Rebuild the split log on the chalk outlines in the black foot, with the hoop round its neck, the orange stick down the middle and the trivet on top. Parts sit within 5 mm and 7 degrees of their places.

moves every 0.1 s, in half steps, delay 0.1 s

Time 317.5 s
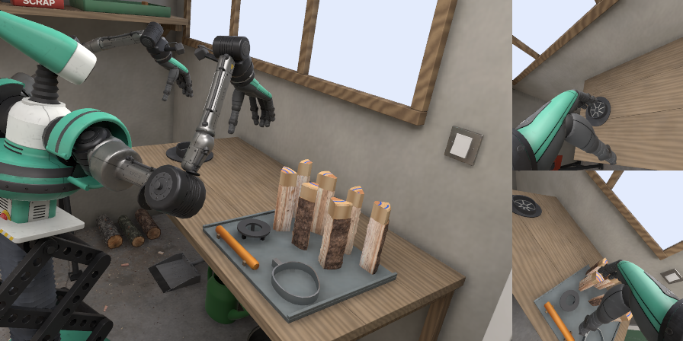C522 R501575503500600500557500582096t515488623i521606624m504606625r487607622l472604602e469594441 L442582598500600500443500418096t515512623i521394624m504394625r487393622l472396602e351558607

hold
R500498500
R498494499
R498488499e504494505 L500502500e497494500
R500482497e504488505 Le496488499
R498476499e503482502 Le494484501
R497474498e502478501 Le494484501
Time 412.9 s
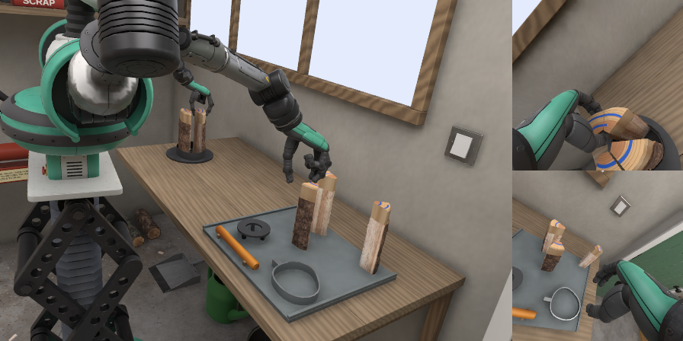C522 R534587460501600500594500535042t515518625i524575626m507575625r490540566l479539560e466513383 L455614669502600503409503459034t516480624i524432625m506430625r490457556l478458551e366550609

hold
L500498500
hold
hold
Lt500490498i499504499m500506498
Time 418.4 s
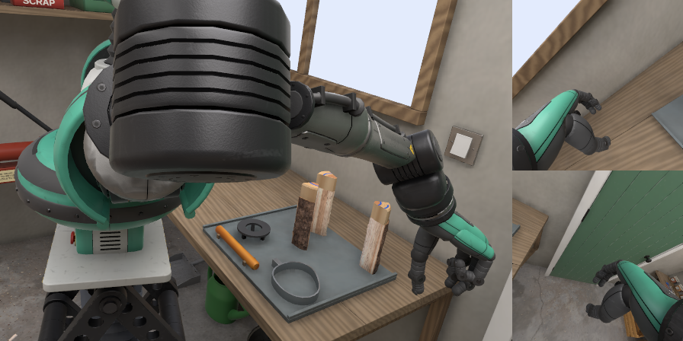C522 R573587372501600499598500520042t515518625i524575626m507575625r490540566l479539560e495513306 L535597577500600502422501438054t515488624i524418625m507418625r490460566l479461560e432548545

L560476395500414500500t500504500i500496500m500496500
L559480397498412499500t500501500i500499500m500499500e624490494
L559492397497412500500t500505500i500496500m500495500e641490480
L559504397499412502500t500501500i500499500m500499500e648494465
L558516394499412502500t500505500i500495500m500495500e651504447
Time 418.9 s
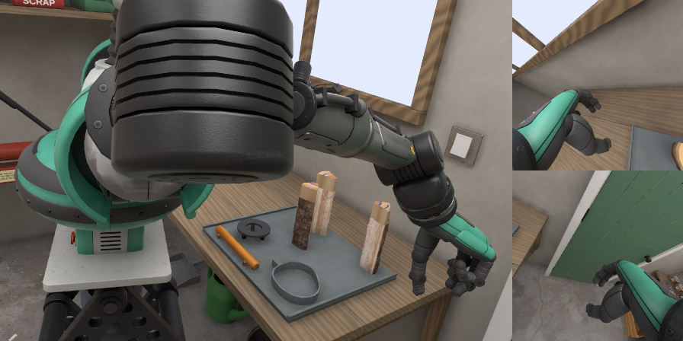C522 R574587372501600499598500520042t515518625i524575626m507575625r490540566l479539560e495513306 L550593551500600501485501401063t515492624i524414625m507414625r490460566l479461560e461546542

L558522394499412502500t500501500i500499500m500499500e649506429
L557524396496414502500t500505500i500495500m500495500e641498413
L554522400497420500500t500501500i500499500m500499500e623486404
L542514419500434500500t500504500i500496500m500496500e592486412
L530508443501452498500e561488431
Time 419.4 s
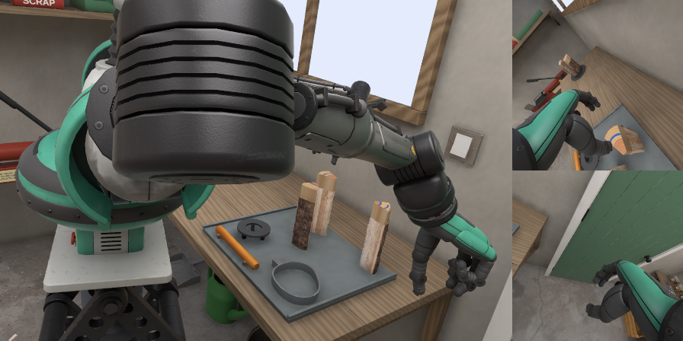C522 R574587372500600499598500520042t515518625i524575626m507575625r490540566l479539560e495513307 L563598526500600500553501415071t515496624i524410625m507410625r490460566l479461560e493545521

L515506469498474499500e535494459
L506502489498490499500e512494484
hold
hold
hold
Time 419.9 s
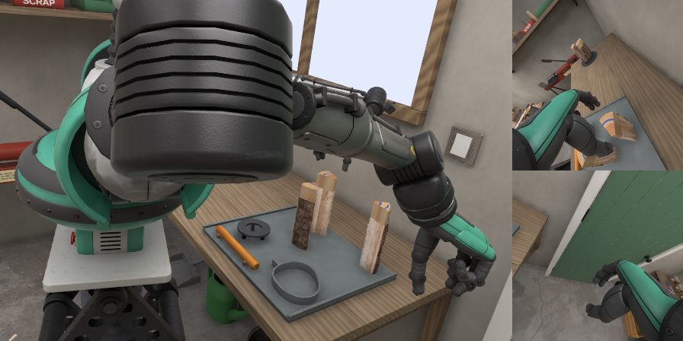C522 R574587372501600499598500520042t515518625i524575626m507575625r490540566l479539560e495513306 L565599522500600500563500422075t515498624i524408625m507408625r490460566l479461560e498544516

hold
hold
L499500502
hold
hold
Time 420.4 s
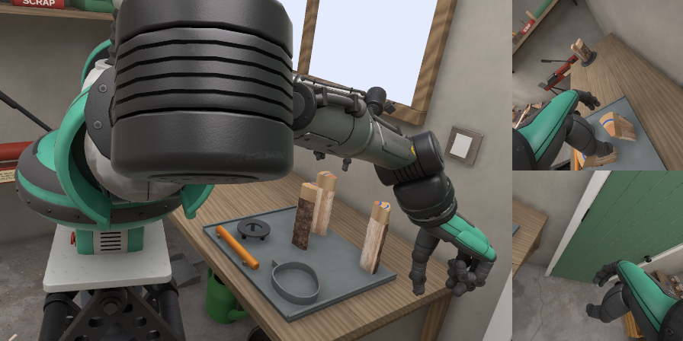C522 R574587372500600499598500520042t515518625i524575626m507575625r490540566l479539560e495513306 L565599522500600500563500422075t515498624i524408625m507408625r490460566l479461560e497544516

hold
L498508503
L494518508e499500504
L492532511e495500506
L493540510e496504505
L495546506500498500500
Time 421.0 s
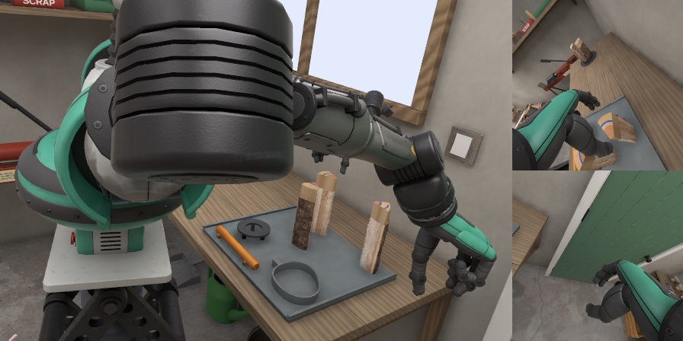C522 R574587372500600499598500520042t515518625i524575626m507575625r490540566l479539560e495513306 L564604524500600500562500422075t515498624i524408625m507408625r490460566l479461560e497545517

L498544503
L500534500
L500524500
L500512500
hold
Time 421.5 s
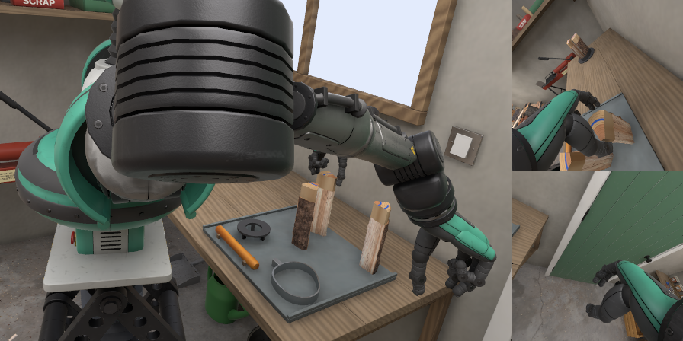C522 R574587372500600499598500520042t515518625i524575626m507575625r490540566l479539560e495513306 L563613524500600500563500422075t515498624i524408625m507408625r490460566l479461560e497548517

hold
Lt500497500i500503500m500503500
Lt500492500i500509500m500508500
Lt500488500i500512500m500512500
Lt500489500i500512500m500512500
Lt500503500i500511500m500512500
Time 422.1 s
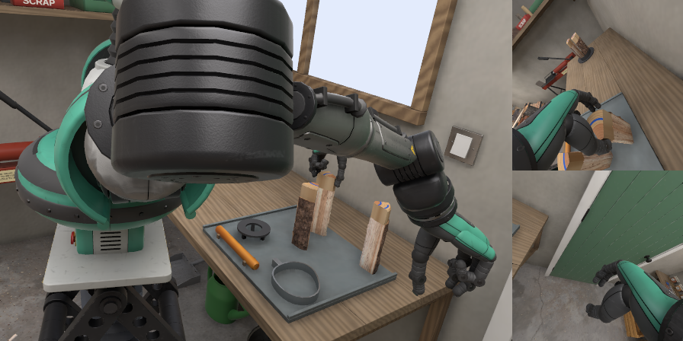C522 R574587372500600499598500520042t515518625i524575626m507575625r490540566l479539560e495513306 L563613524500600500563500422057t515489624i524418625m507417625r490460566l479461560e497548517

Lt500498500i499500500m500499500
Lt501488499i499500500m499499499r500500497l501499498
Lt502477498i499501500m499500499
Lt501483498i500505499m500506498r500500497l501500497
Lt501483497i500512498m500513497r500500497l500500498
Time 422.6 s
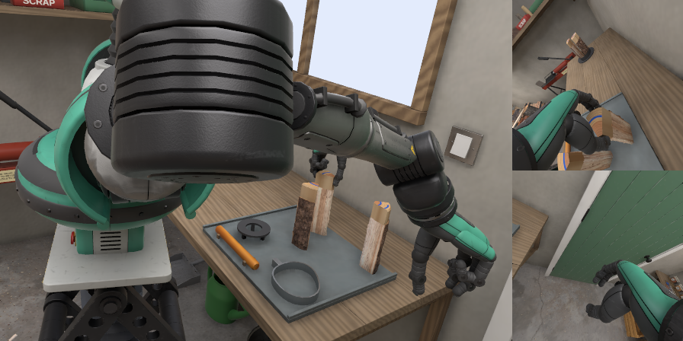C522 R574587372500600499598500520042t515518625i524575626m507575625r490540566l479539560e495513306 L563613524500600500563500422051t515485624i523419626m506418625r490460564l479460558e497548517

Li499513498r500500497l500500498
Li499512499m500512498r500500497l500500498
Lt501481497i499510499m500510498r500500497l500499498
hold
L500494500i499509499r500499497l500499498
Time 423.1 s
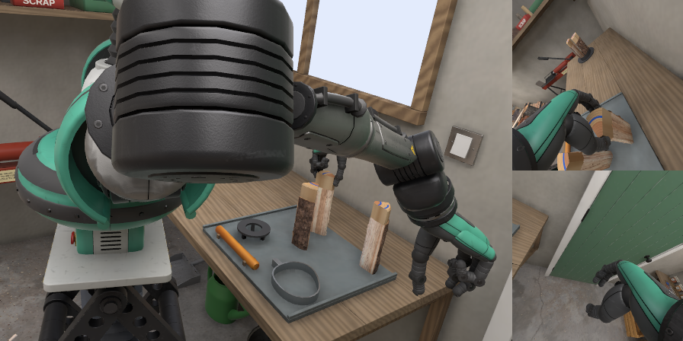C522 R574587372500600499598500520042t515518625i524575626m507575625r490540566l479539560e495513306 L563613525500600500563500422050t515487624i524422625m506421625r490460559l479460554e497548517

L500484500
L500468500
L498452499t500480497r499499499l500499498
L496444499500508500500e490462510
L490446503500520500500e480452520
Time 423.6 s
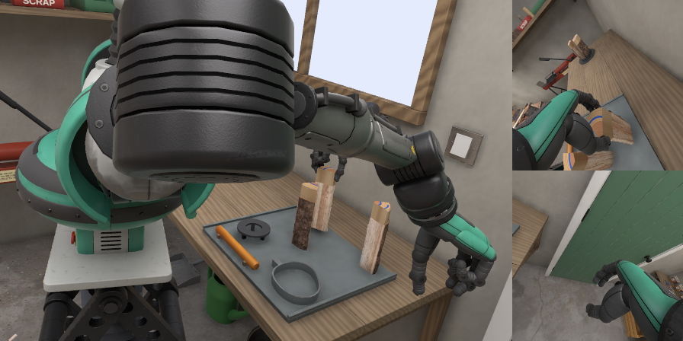C522 R574587372500600499598500520042t515518625i524575626m507575625r490540566l479539560e495513307 L564607524500600500563500422050t515487624i524422625m506421625r490458557l478459552e496544518

L481460509500538500500t501480497m500509498r500499499e461458536
L472478514500558500500e441470556
L464492518500572500500e424478566
L461496519500580500500e414482566
L460496518500582500500e404490563
